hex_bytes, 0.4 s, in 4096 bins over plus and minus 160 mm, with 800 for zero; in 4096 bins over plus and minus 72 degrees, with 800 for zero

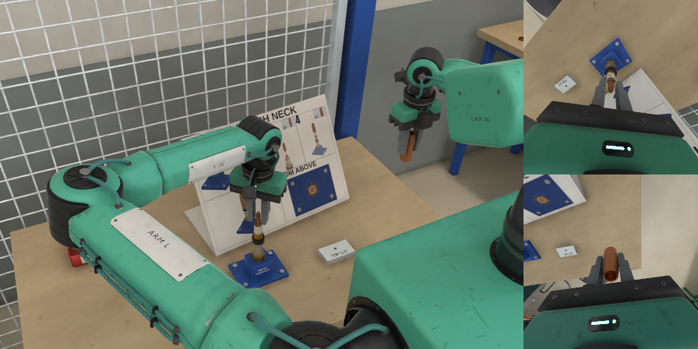R 354 702 1003, 1 100 0, 91 0 42, 26. L -6 758 816, 0 100 1, -94 0 35, 19. Base. Camera 938, 0 62 79, 100 0 0

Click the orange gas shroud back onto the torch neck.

800800800800800800FDA8008027FC8048002C9D4B800800800
